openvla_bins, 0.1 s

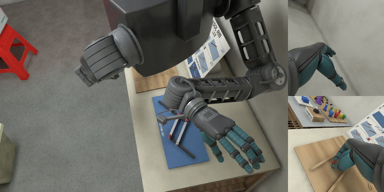R -8 -250 1424, 11 56 82, 77 -57 29, 2, tips 15 34 125, 16 58 126, 7 43 74, -10 40 65. L 207 152 531, 53 85 1, -21 12 97, 96, tips 15 12 123, 21 -106 124, 4 -106 125, -13 -107 122. Base. Camera 1048, -11 -56 -82

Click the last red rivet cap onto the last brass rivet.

128 125 125 128 128 128 0 128 130 128 128 128 128 128 128 128 128 128 128 128 128 128 128 128 128 255 128 128 128 128 128 128 128 128 128 128 128 128 128 128 128
